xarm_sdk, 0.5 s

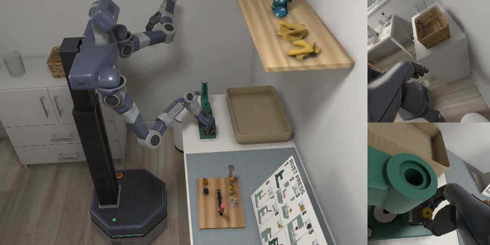R 520 -40 38, 1 0 -100, 91 -41 0, 16, tips 10 31 124, 26 62 125, 5 63 125, -11 43 56, -22 42 51. L 254 697 287, 5 13 -99, 98 17 7, 96, tips 15 12 123, 21 -106 124, 4 -106 125, -13 -107 122, -28 -104 102. Base. Camera 359 -1492 1359, 2 76 -65, 100 -5 -3
right.set_servo_cartesian([519.9, -40.0, 38.4, 179.8, -0.3, 65.9])
right.set_gripper_position(144)
right.move_thumb(10.2, 31.2, 123.6)
right.move_index(25.6, 61.8, 124.5)
right.move_middle(5.3, 63.1, 124.9)
right.move_ring(-10.5, 43.0, 55.9)
right.move_little(-22.0, 41.6, 50.6)
left.set_servo_cartesian([254.2, 697.0, 286.6, 175.8, -6.6, 100.3])
left.set_gripper_position(850)
left.move_thumb(15.0, 12.1, 123.0)
left.move_index(21.1, -105.7, 124.2)
left.move_middle(4.0, -106.3, 125.3)
left.move_ring(-12.6, -106.9, 121.6)
left.move_little(-28.2, -104.4, 102.2)
base.move(0.0, 0.0, 0.0)

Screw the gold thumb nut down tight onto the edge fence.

right.set_servo_cartesian([519.9, -42.1, 38.8, 179.7, 0.3, 45.9])
right.set_gripper_position(12)
right.move_thumb(24.2, 63.2, 109.7)
right.move_index(21.6, 47.5, 119.1)
right.move_middle(5.2, 47.6, 118.0)
right.move_ring(-10.8, 43.2, 55.8)
right.move_little(-21.6, 41.6, 50.6)
left.set_servo_cartesian([254.3, 696.4, 286.7, 175.8, -6.6, 100.2])
base.move(-0.1, 0.0, 0.0)
